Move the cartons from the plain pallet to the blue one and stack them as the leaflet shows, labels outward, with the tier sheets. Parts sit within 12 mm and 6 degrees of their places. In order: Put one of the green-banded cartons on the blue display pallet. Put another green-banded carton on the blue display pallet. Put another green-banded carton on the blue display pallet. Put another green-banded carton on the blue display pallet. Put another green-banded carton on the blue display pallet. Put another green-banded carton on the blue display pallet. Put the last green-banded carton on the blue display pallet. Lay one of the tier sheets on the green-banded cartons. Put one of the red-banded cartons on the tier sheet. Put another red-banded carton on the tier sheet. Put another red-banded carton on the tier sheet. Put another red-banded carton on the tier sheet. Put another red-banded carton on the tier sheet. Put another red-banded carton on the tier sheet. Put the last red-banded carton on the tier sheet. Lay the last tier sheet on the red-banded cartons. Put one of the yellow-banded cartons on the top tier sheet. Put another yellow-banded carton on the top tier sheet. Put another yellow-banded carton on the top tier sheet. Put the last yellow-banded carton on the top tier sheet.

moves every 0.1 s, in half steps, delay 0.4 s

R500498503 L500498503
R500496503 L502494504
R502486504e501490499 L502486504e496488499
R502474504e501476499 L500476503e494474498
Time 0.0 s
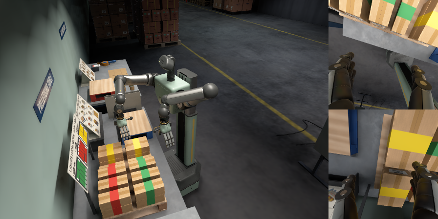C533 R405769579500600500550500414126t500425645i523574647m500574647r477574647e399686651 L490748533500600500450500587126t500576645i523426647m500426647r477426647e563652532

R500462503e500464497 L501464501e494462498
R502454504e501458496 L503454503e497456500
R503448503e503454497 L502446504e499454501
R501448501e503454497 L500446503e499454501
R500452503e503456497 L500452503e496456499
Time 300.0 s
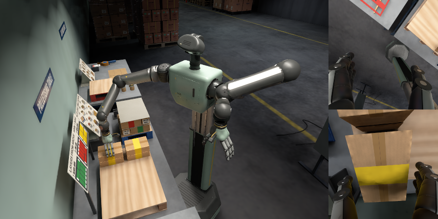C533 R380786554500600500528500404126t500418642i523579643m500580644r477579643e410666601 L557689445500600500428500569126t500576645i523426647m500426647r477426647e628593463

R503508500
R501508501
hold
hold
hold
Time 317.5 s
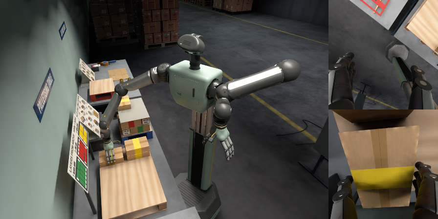C533 R379804554500600500528500404126t500421643i523577645m500577645r477576645e413677592 L557689445500600500428500569126t500576645i523426647m500426647r477426647e628593463

Rt500506504i500496503m500496503r500495503
Rt500511504i500491503m500491503r500491503
Rt500511504i500492502m500492502r500493502
Rt500515506i500489501m500489501r500489501
Rt500515506
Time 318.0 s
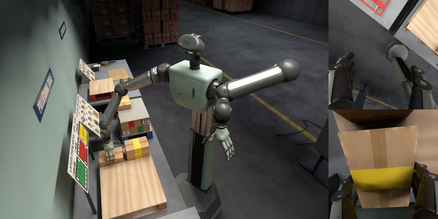C533 R379804554500600500528500404126t500424644i523570647m500570647r477570647e413677592 L557688445500600500428500569126t500576645i523426647m500426647r477426647e628593463

hold
R502492504t500517505i500492501m500492501r500492501
R502466504
R500432503499502499500e486452531
R502398510500506500500t500514505i500490502m500490502r500491502e481432545
R505384518500508500500
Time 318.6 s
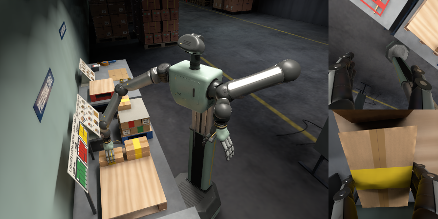C533 R379804554499600501528501404124t500425645i523566647m500566647r477566647e413677592 L557689445500600500428500569126t500576645i523426647m500426647r477426647e628593463

R507376525500510500500
R509382538500518500500
R515404564500530500500
R521426588501542499500
R528446607500550497500
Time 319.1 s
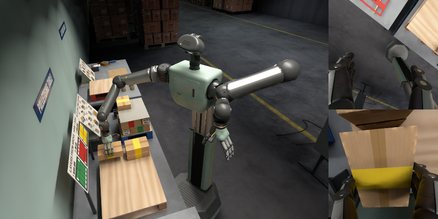C533 R379785556499600500524500403123t500426645i523567646m500567646r477567647e410664603 L557689445500600500428500569126t500576645i523426647m500426647r477426647e628593463

R530460614499554499500
R531466619500556500500
R530468617501556499500
R530474617501556499500
R530484620500556500500
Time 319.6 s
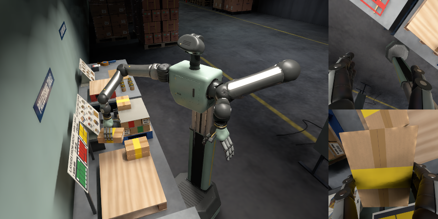C533 R384760578500600500488500401124t500425645i523567646m500567646r477567647e419652636 L557689445500600500428500569126t500576645i523426647m500426647r477426647e628593463

R530492617500556500500e575496572 Le497500497
R531496619500556500500e576500565
R531498619500556500500e576498556
R531498616501554499500e569494545
R528500607500550500500e566494537
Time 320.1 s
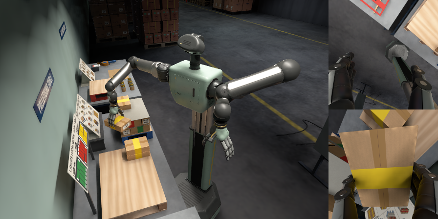C533 R392754610500600500439500420124t500425645i523567646m500567646r477567647e439648660 L557688445500600500428500569126t500576645i523426647m500426647r477426647e628593463

R526506595500544500500t500513504r500490502e554500529
R518518567500532500500
R511524539501518501500
R505516518501508501500
hold
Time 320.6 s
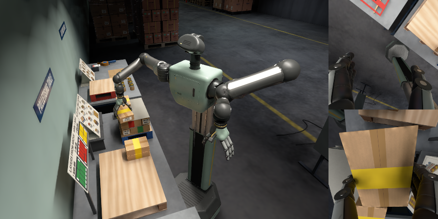C533 R399755641500600500408500460124t500425645i523567646m500567646r477567647e457648672 L557688445500600500428500569126t500576645i523426647m500426647r477426647e628593462

hold
hold
hold
hold
R504496498
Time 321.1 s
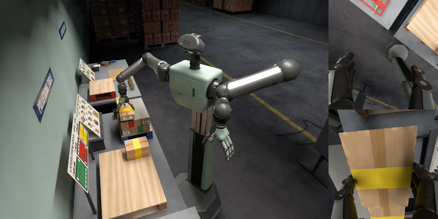C533 R401759649500600500404500472124t500425645i523566647m500566647r477566647e459648673 L557688445500600500428500569126t500576645i523426647m500426647r477426647e628593462

hold
hold
R500504506
R497512513
R494516516
R495516514499498499500
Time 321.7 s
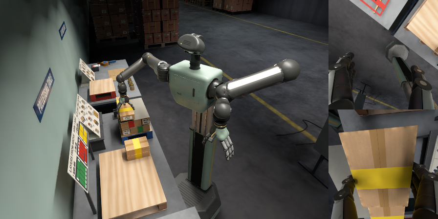C533 R401759649500600500404500472124t500425645i523566647m500566647r477566647e459648673 L557688445500600500428500569126t500576645i523426647m500426647r477426647e628593462

R498518509
R502518504
R503510500
hold
hold
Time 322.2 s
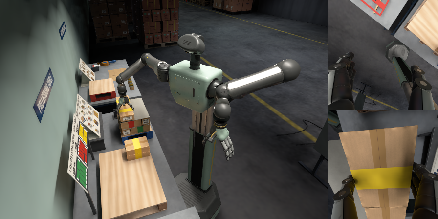C533 R400764652500600499404500471124t500425645i523566647m500566647r477566647e456649671 L557688445500600500428500569126t500576645i523426647m500426647r477426647e628593462

hold
R501498501500500500500
hold
hold
hold
R503496500500500500500t500512504m500490502
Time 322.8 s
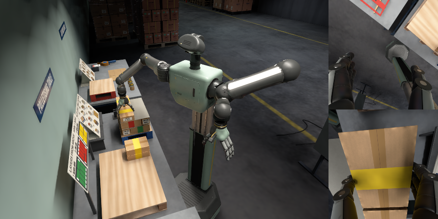C533 R399765652501600500404501471124t500425645i523566647m500566647r477566647e455649671 L557689445500600500428500569126t500576645i523426647m500426647r477426647e628593462

hold
hold
hold
hold
R503498500t500510504i500493502m500493502r500493502
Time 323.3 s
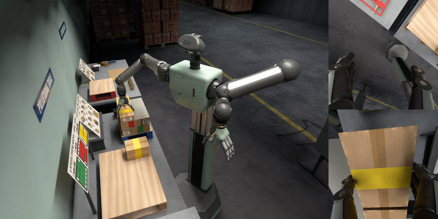C533 R399765652502600500404502471124t500424644i523566647m500566647r477566647e454649670 L557688445500600500428500569126t500576645i523426647m500426647r477426647e628593462

Rt500504502i500498501m500497501r500498501
Rt500499500i500501500m500501500r500501500
hold
Ri500501500m500501500r500501500
Rt500501500i500501500m500501500r500501500
Rt500499499i500503500m500503500r500503500
Rt500495497i500507499m500506500r500507499
Rt500492495i500511497m500511497r500511497
Rt500494496
Rt500498499
Rt500501501
Rt500503502
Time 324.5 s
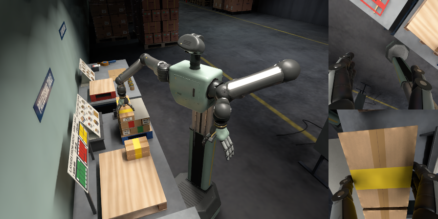C533 R399765652502600500404502471126t500420643i523571646m500571646r477571646e454649670 L557688445500600500428500569126t500576645i523426647m500426647r477426647e628593462

Rt500503502
hold
hold
R504470501500500503500
R508442494500498503500
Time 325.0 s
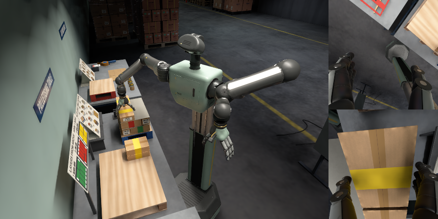C533 R399765652502600500404502471126t500417641i523579644m500579644r477579644e454649670 L557688445500600500428500569126t500576645i523426647m500426647r477426647e628593462

R519434466499482501500
R531438434499464501500
R539466411500452500500e500494500
R542490395500444500500e483502493
R542502390500442500500e466506484
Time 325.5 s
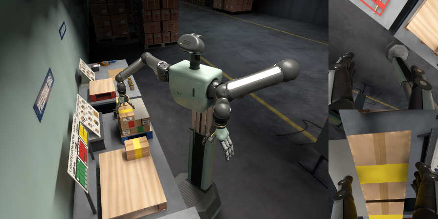C533 R400757650501600500405500469126t500418642i523579644m500579644r477579644e458647672 L557688445500600500428500569126t500576645i523426647m500426647r477426647e628593462

R544504390500440500500
R545510392500442500500
R544518390497442500500
R542536393497442500500
R543554394499440499500
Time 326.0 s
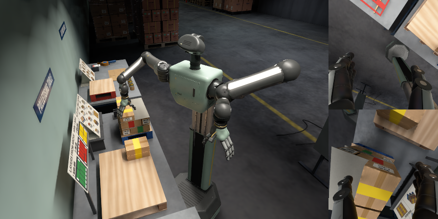C533 R411752622500600500435500424126t500418642i523579644m500579644r477579644e454646670 L557689445500600500428500569126t500576645i523426647m500426647r477426647e628593463

R542562395499442499500
R541562397499444501500
R542560401499446501500e419534393
R539554411497452500500e434530393
R531542426497460500500e454530411
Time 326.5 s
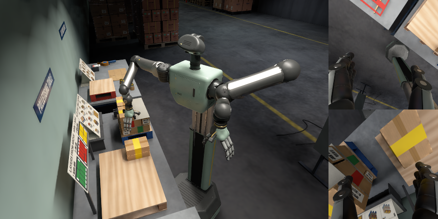C533 R422763592500600500484500401126t500418642i523579644m500579644r477579644e432650653 L557688445500600500428500569126t500576645i523426647m500426647r477426647e628593463

R524530449497470500500e472524435
R514514475497484500500e488512465
R504502493e497502489
R503500503500500500500e500504497
R500498503e500502500
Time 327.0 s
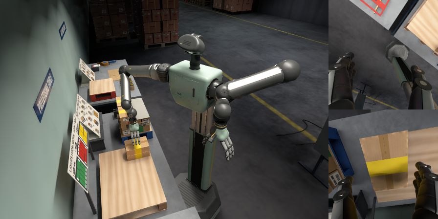C533 R431777570500600499526499403126t500419642i523579644m500579644r477579644e416659628 L557689444500600500428500569126t500576645i523426647m500426647r477426647e628593463

hold
hold
R501504501
R501508501
R500510503
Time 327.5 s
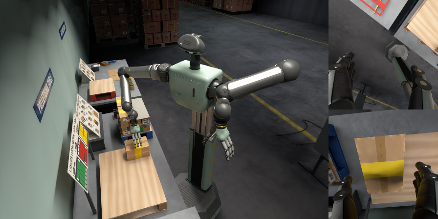C533 R431777569500600499528499404126t500419642i523579644m500579644r477579644e416659627 L557688445500600500428500569126t500576645i523426647m500426647r477426647e628593463

R499510501
R500510500
R500510500501498501500
R500510500
R500510500
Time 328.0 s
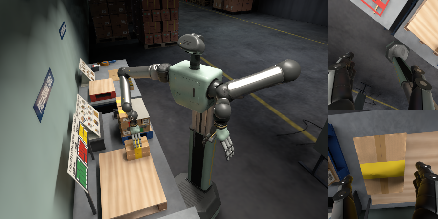C533 R431780569500600499528499404126t500419642i523579644m500579644r477579644e415660626 L557689445500600500428500569126t500576645i523426647m500426647r477426647e628593463

R500510503
R500510503
R501510501
R501510501
R500510500
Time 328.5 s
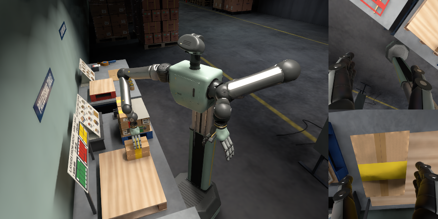C533 R431782569500600500528500404126t500419642i523579644m500579644r477579644e415661624 L557689445500600500428500569126t500576645i523426647m500426647r477426647e628593463

R500510500
R503510500
R501510501
R501510501
R501510501
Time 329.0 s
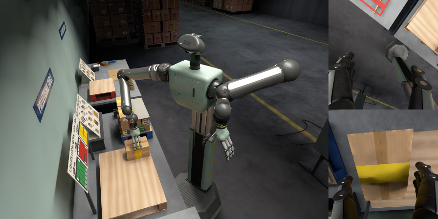C533 R430786569500600500529500404126t500419642i523579644m500579644r477579644e415663623 L557689445500600500428500569126t500576645i523426647m500426647r477426647e628593463

R501510501500500500500
R501510501
R501510501
R501506501
hold
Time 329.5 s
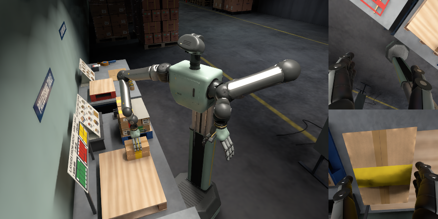C533 R430789569500600500528500404126t500419642i523579644m500579644r477579644e414665621 L557689445500600500428500569126t500576645i523426647m500426647r477426647e628593463

hold
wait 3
R499500501
hold
hold
Rt500502501i500499501m500499501r500499501
